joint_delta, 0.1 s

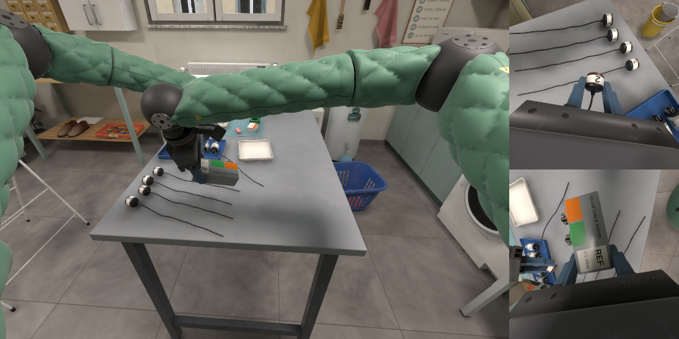R joints 106 1 -95 106 -95 91 -5, 603 264 158, 35 -7 -93, -89 -33 -31, 55. L joints -63 144 44 85 121 -106 1, 777 377 99, -58 30 -76, 52 85 -6, 31. Torso joints 546. Camera 151 24 502, 80 17 -57, 21 -98 0

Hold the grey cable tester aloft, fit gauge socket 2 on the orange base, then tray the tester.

R501500500500500501500490 L504494514496569510574470
